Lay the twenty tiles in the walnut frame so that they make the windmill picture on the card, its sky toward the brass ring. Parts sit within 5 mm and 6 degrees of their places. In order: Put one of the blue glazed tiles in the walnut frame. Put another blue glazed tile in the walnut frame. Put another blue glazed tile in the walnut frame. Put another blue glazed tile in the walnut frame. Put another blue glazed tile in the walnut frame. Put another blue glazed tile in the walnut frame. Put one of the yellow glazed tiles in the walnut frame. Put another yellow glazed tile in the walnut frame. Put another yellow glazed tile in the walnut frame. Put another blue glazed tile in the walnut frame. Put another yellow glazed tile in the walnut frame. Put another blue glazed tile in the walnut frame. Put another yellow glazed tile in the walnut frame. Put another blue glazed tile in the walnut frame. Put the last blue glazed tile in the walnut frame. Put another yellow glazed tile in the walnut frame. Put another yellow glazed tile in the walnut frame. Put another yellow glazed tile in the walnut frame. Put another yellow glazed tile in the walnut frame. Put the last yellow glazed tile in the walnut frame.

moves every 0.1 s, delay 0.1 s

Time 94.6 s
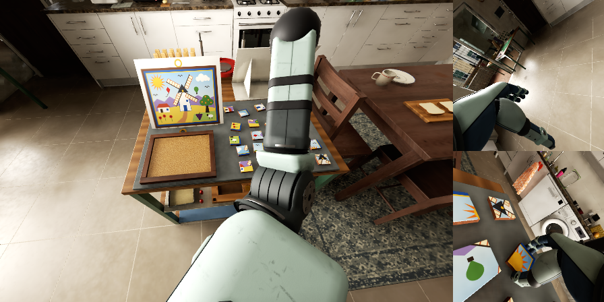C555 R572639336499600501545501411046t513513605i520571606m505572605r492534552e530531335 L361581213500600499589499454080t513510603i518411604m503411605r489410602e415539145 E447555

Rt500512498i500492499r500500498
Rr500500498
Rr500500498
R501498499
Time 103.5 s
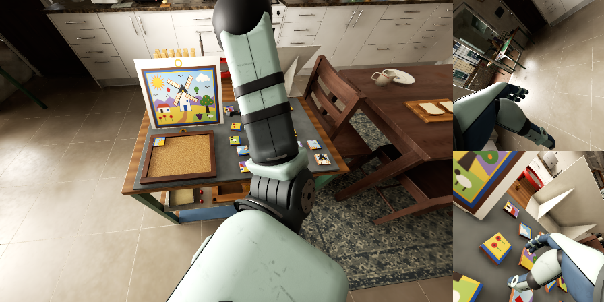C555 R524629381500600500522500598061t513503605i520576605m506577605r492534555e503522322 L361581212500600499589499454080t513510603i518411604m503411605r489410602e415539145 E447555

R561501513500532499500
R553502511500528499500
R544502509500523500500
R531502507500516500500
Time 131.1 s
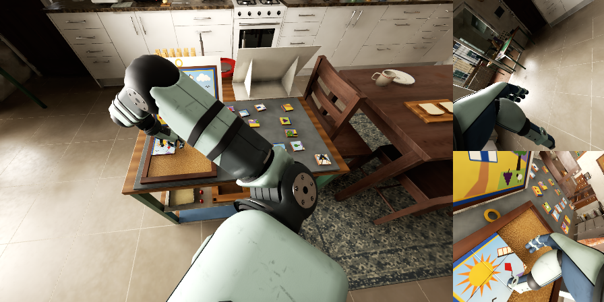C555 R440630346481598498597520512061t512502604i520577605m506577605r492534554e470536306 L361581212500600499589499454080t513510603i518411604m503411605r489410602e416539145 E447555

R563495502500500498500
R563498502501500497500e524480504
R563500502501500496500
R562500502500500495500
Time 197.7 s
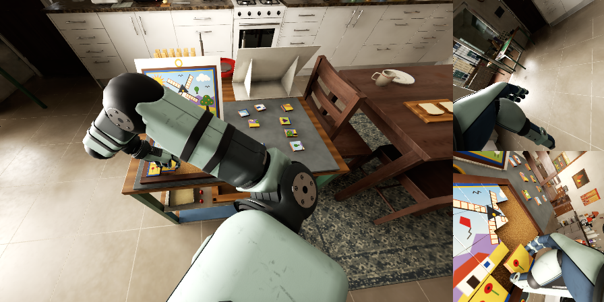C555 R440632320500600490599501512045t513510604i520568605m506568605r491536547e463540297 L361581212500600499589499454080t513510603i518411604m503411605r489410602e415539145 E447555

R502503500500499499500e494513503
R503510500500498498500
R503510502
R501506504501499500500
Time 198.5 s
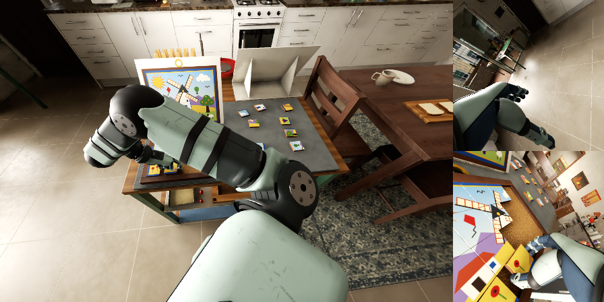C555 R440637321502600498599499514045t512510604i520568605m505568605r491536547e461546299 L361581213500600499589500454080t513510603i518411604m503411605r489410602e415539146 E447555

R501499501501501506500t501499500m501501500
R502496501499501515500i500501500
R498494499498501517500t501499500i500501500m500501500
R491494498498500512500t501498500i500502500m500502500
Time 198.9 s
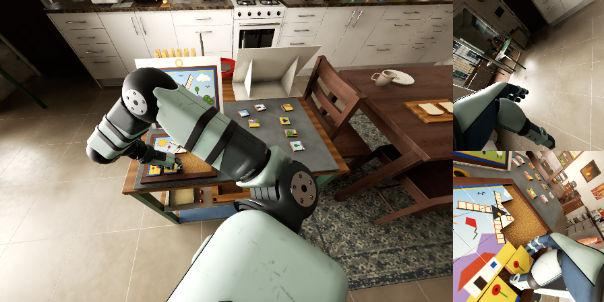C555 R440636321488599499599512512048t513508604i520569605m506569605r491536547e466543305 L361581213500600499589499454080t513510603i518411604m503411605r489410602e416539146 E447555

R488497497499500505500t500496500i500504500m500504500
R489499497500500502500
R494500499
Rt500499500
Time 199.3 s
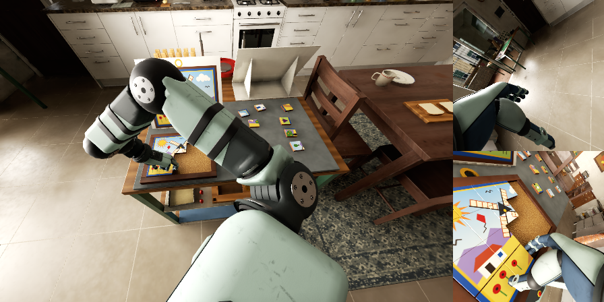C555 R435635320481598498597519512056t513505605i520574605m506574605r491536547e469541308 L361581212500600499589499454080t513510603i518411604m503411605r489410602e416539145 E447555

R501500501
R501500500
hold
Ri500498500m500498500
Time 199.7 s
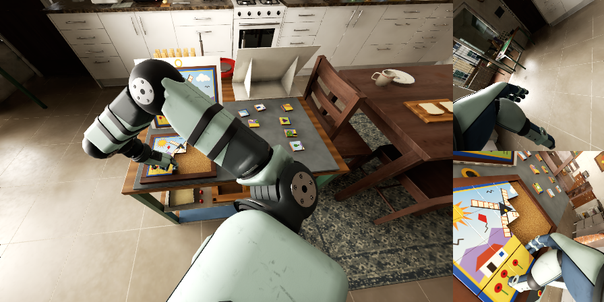C555 R435635320481598498597519512057t513504604i520575605m506575605r491536547e468541308 L361581212500600499589500454080t513510603i518411604m503411605r489410602e415539145 E447555

R502499500t500497500i500502500m499501500r500499503
R505496500m499502500r500498505
R510492503499498500500t500498500r500498507
R521487511499492500500
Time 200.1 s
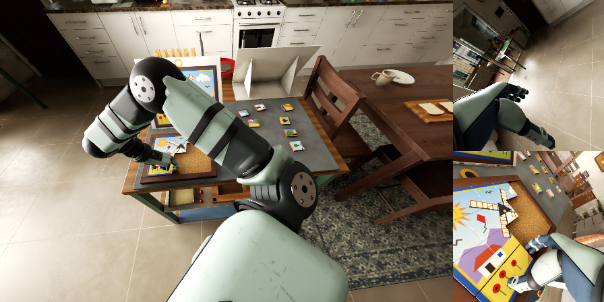C555 R436634320481598498597519512061t513502605i520576605m505576605r492534550e469540308 L361581212500600499589499454080t513510603i518411604m503411605r489410602e416539145 E447555

R532484520500486500500r500500504
R542487529500480500500
R547492535500476500500
R549496538501473499500r500500501
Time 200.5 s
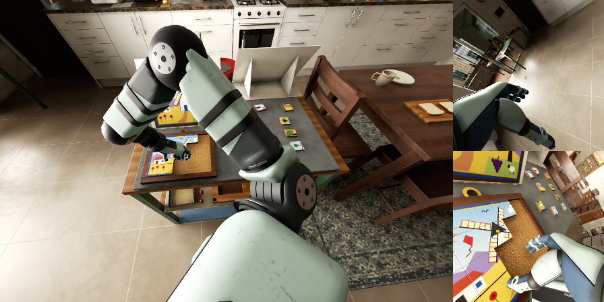C555 R449629330482598493592519534062t513502605i520576605m505576605r491534555e478531313 L361581212500600499589499454080t513510603i518411604m503411605r489410602e415539145 E447555

R549498538502473497500
R547500539503474496500
R545500539503474496500
R545500541504473496500
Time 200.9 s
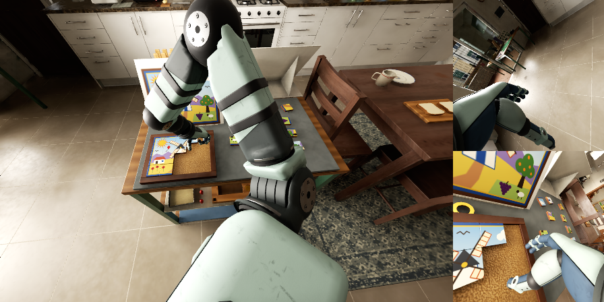C555 R469628346489599490573515566062t513502605i520576605m505576605r492534555e492524319 L361581212500600499589499454080t513510603i518411604m503411605r489410602e415539145 E447555

R544500542504473496500
R542500543505474497500
R541500544505474498500e546502517
R540501545505474498500
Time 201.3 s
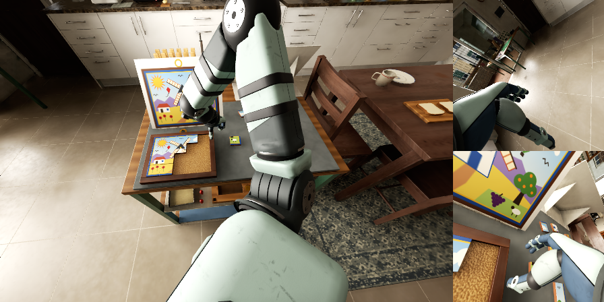C555 R487628364497600494543507590062t513502605i520576605m505576605r491534555e507522324 L361581212500600499589499454080t513510603i518411604m503411605r489410602e415539145 E447555

R539501546504473499500
R537500547504473500500
R536501548503474500500e548510504
R536502549501474500500e523507502
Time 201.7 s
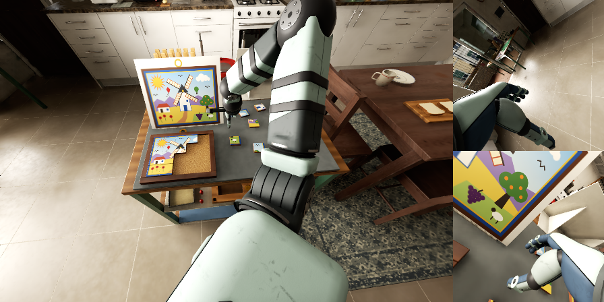C555 R503628384499600499507501600062t513502605i520576605m505576605r492534555e531525330 L361581212500600499589499454080t513510603i518411604m503411605r489410602e415539145 E447555

R533502548501475500500e504507505
R528501543501478500500e497512511
R522502534500483500500e501516513
R515502524500488501500
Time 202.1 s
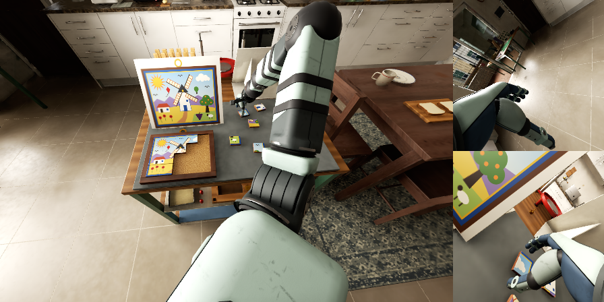C555 R516629404501600499473501596062t513502605i520576605m505576605r492534555e536529332 L361581212500600499589499454080t513510603i518411604m503411605r489410602e415539145 E447555

R509502514501492501500
R505500507501496500500
R502499503500498500500
R500499500
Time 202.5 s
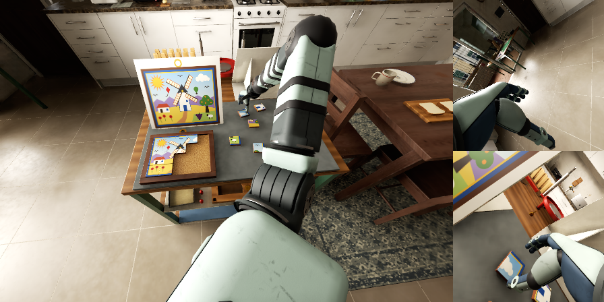C555 R519630410501600500463500593062t513502605i520576605m505576605r492534555e539534335 L361581212500600499589500454080t513510603i518411604m503411605r489410602e415539145 E447555

hold
hold
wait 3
R499499498
hold
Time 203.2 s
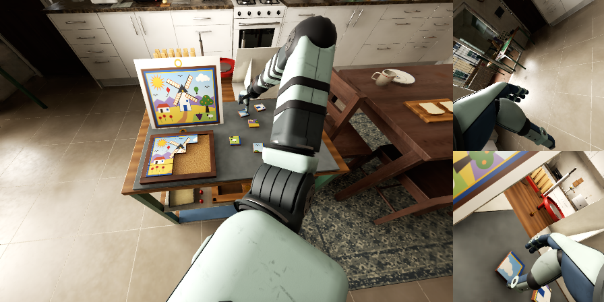C555 R519630410500600499463501593062t513502605i520576605m505576605r491534555e539534336 L361581212500600499589499454080t513510603i518411604m503411605r489410602e415539145 E447555

hold
hold
R503511499501501500500
R505522499t500502500i500498500m500498500
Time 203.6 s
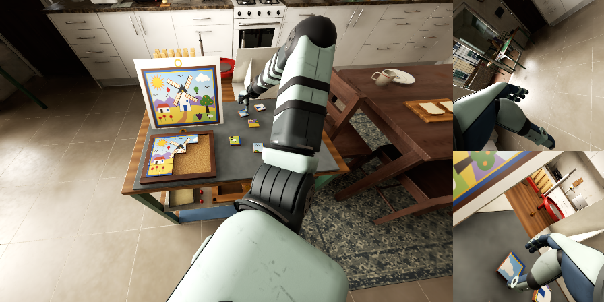C555 R519630409500600500463500593062t513502605i520576605m505576605r492534555e539534336 L361581212500600499589499454080t513510603i518411604m503411605r489410602e415539145 E447555

R504524498t500505500i500495500m500495500
R502517499500501501500t500509500i500491500m500491500
R501508499t500505500i500495500m500495500
Rt500504500i500495500m500495500
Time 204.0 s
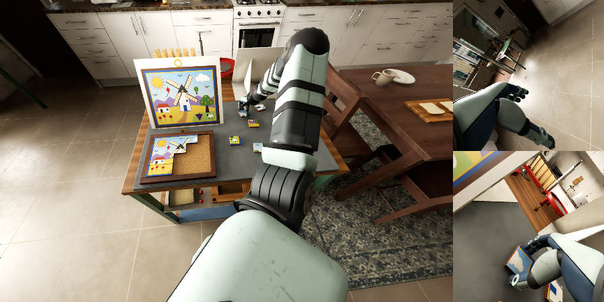C555 R520639409500600500464500593050t513508605i520570605m505570605r492534555e540539339 L361581212500600499589499454080t513510603i518411604m503411605r489410602e415539145 E447555

Rt499500500i501500500m500499500
Rt500505500i500497500m500497500r500500499
Rt500511499i500496500m500496499r500500497
Rt501514499i499494500m500494499
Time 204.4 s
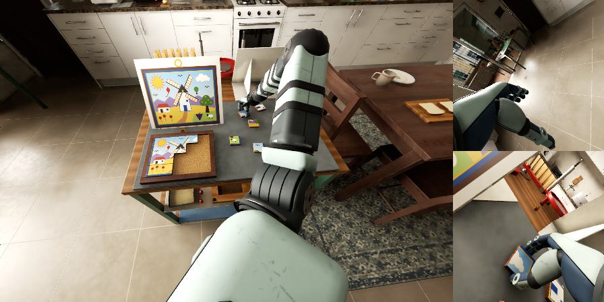C555 R520639409500600500464500593047t513508605i520569605m505569605r492534555e540540339 L361581212500600499589499454080t513510603i518411604m503411605r489410602e415539145 E447555

R500498499
R500490499500499499500t501513498i499492499m500492498r500500498
R499482497i500492499r500500498
R493477485500501500500r500500498
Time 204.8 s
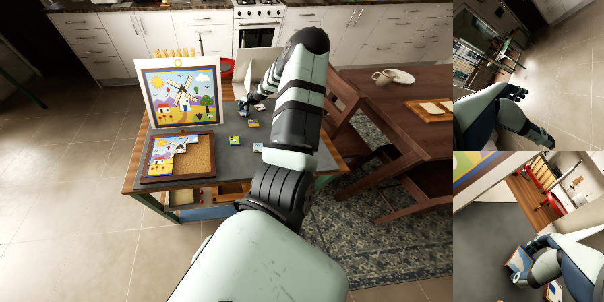C555 R520637409500600500464500593045t513510604i520568605m505568605r492534552e539539338 L361581212500600499589499454080t513510603i518411604m503411605r489410602e415539145 E447555

R487477470500503500500t501514499m500493499r500500498e480469482
R479481457500504499500e462465479
R471487449500505498500r500501498e458468477
R465494446501506498500
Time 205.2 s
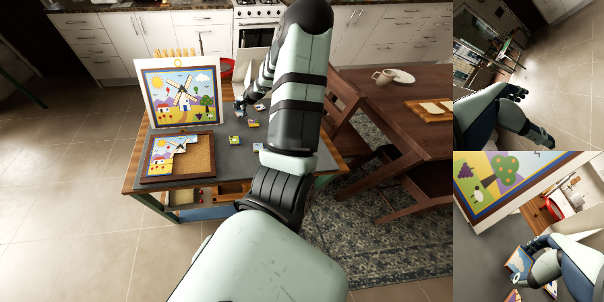C555 R513629396501600500468500595045t513510605i520567605m505568605r492534550e531527332 L361581212500600499589500454080t513510603i518411604m503411605r489410602e415539145 E447555

R462497448501506497500
R459498451501506495500r500501498
R455498456501506495500
R451499460501506495500
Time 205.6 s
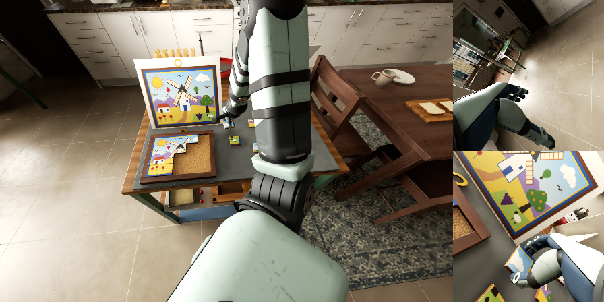C555 R496628375506600502477500597045t513510605i520567605m505568605r491535548e513517321 L361581212500600499589500454080t513510603i518411604m503411605r489410602e415539145 E447555

R450500465500506496500
R455502471500506498500
R462504478500505500500
R472507486500503501500
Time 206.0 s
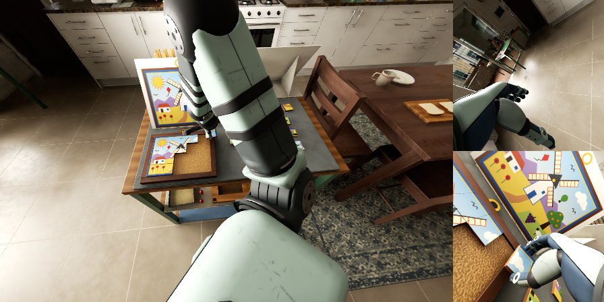C555 R477629361511599502485500599045t513510605i520567605m505568605r491536547e490518307 L361581212500600499589499454080t513510603i518411604m503411605r489410602e415539146 E447555

R481509492500502501500
R492507497
R498503500
R501501500
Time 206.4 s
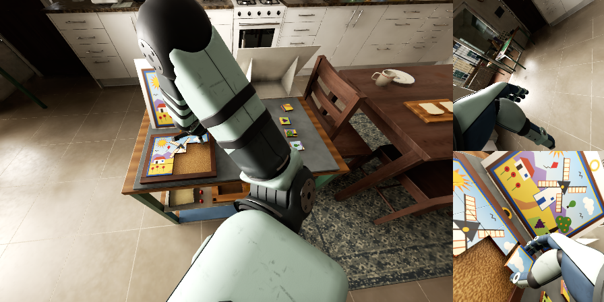C555 R469632358510599501488500599045t513510605i520567605m505568605r491536547e482521303 L361581212500600499589499454080t513510603i518411604m503411605r489410602e415539145 E447555

hold
hold
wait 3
R502500501
hold
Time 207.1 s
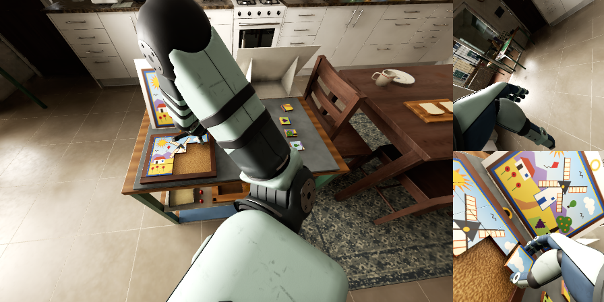C555 R469632358510600501487500599045t513510605i520567605m505568605r491536547e482521303 L361581212500600499589499454080t513510603i518411604m503411605r489410602e415539145 E447555

R502500501
hold
hold
R501505501499501501500
R501510501499502502500
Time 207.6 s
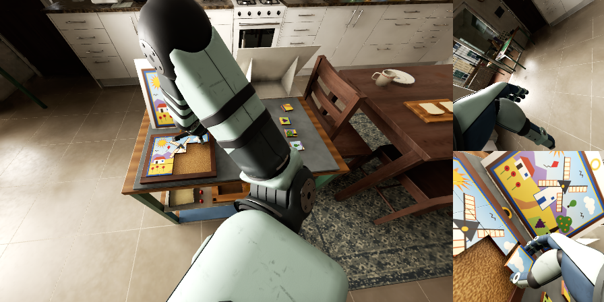C555 R469632358510600501488500599045t513510605i520567605m505568605r491536547e482521304 L361581212500600499589499454080t513510603i518411604m503411605r489410602e415539145 E447555

R499509501
R497504500500501502500
R498503500500500506500
R501505500499500510500t501511499i499495499m500495499
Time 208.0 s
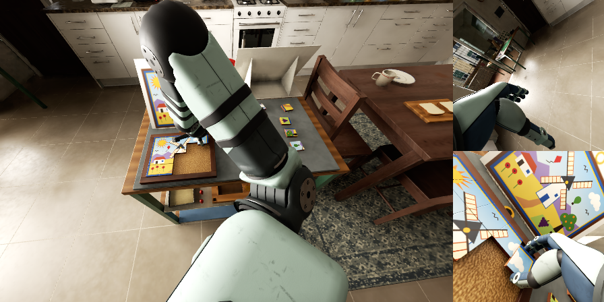C555 R468635358507600500490500599045t513510605i520567605m505568605r491536547e481524306 L361581212500600499589499454080t513510603i518411604m503411605r489410602e415539145 E447555

R502504501499500508500t501504500i500498500m500498500
R501501501501500503500t501500500i501500500m500501500
R501498499508499500500t500499500i500501500
R502495498515499499500i500501500m500501500
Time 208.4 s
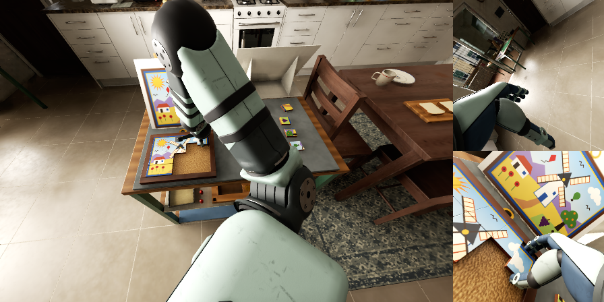C555 R468637359498600501490498599047t513508605i520568605m505568605r491536547e483524309 L361581212500600499589500454080t513510603i518411604m503411605r489410602e415539145 E447555

R501495504514500500500t500499500i500501500m500501500
R500497510510500500500t500497500i500503500m500503500
R500499513t500496500i500505500m500504500
R500500511i500504500m500504500
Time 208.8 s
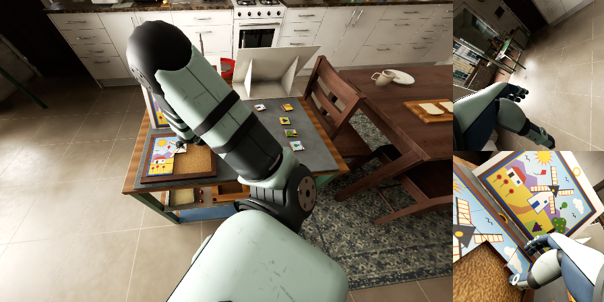C555 R468635362499598519489481598052t513506605i520570605m505571605r491536547e476528304 L361581212500600499589499454080t513510603i518411604m503411605r489410602e415539146 E447555

hold
hold
hold
R502496497t500499500i500503500m500503500r500499504
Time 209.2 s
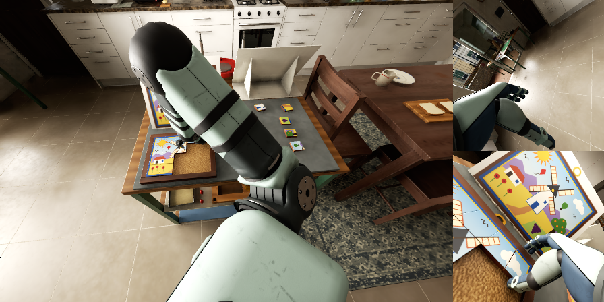C555 R468635363499598519489481598059t512502604i520573605m505574605r491536547e476528305 L361581212500600499589499454080t513510603i518411604m503411605r489410602e415539145 E447555

R502492495r500498505
R502484497496500500500t500499500r500498507
R501479501492500500500t500501500
R501480504489500500500t500501500r500500503
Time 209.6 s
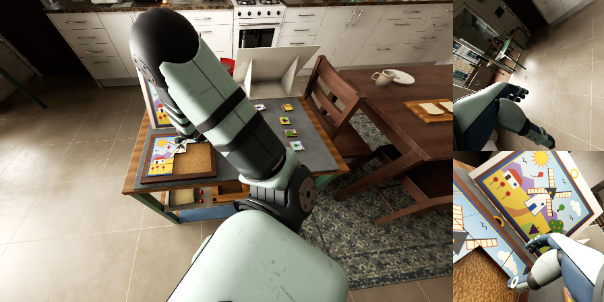C555 R468630362499599515489485598062t512501604i520576605m505576605r492534553e478525304 L361581212500600499589499454080t513510603i518411604m503411605r489410602e415539145 E447555

R501487504488500500500r500500502
R500492504491500500500
R500494503495500500500
hold
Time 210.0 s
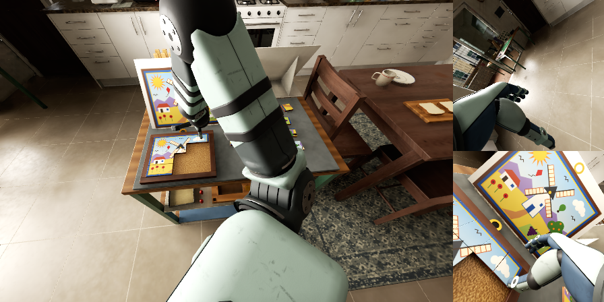C555 R468625363499600502489498599061t512502604i520576605m505576605r492533555e489517306 L361581212500600499589499454080t513510603i518411604m503411605r489410602e415539145 E447555

R501499500499500500500
hold
hold
hold
B495496501
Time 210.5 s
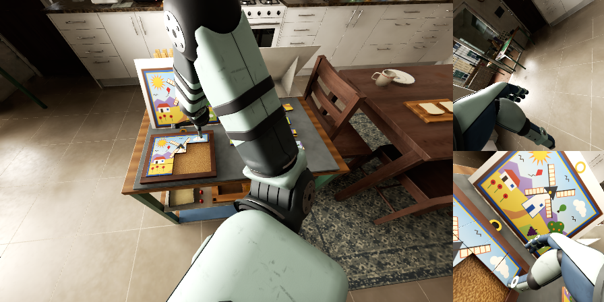C555 R468625364499600500489500599061t512502604i520576605m505576605r492533555e491517306 L361581212500600499589499454080t513510603i518411604m503411605r489410602e415539145 E447555

R501499500 B487490504
B477482506
B469475508
B461469510
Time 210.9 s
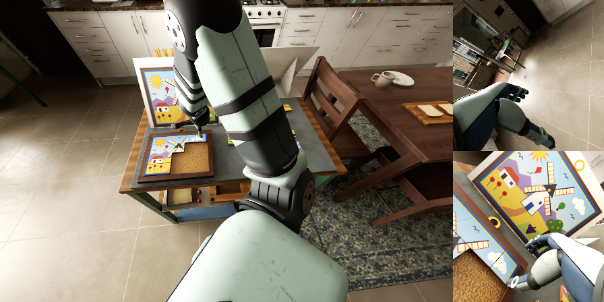C555 R469625364500600500489500599061t512502604i520576605m505576605r492533555e493517306 L362582212501600499589499454080t513510603i518411604m503411605r489410602e417539145 E447555

B455464512
B451460513
B449458513
B448458513
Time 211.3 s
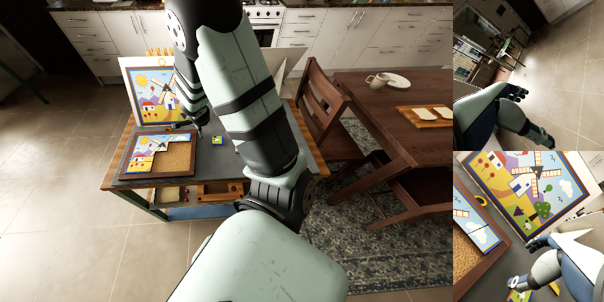C555 R468625364499600500489500599061t512502604i520576605m505576605r492533555e491517306 L361581212500600499589500454080t513510603i518411604m503411605r489410602e416539145 E447555

B449459513
B450460513
B456464512
B461469510
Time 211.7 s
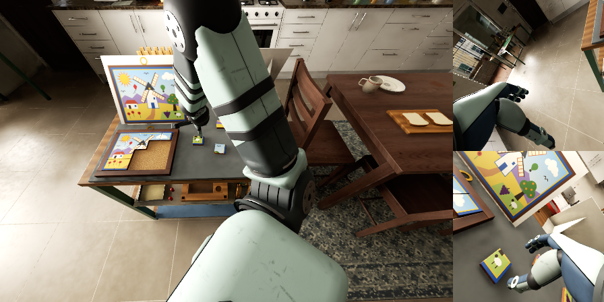C555 R468625364499600500489500599061t512502604i520576605m505576605r492533555e490517306 L361581212500600499589500454080t513510603i518411604m503411605r489410602e415539145 E447555

B469475508
B478482506
B487489504
hold
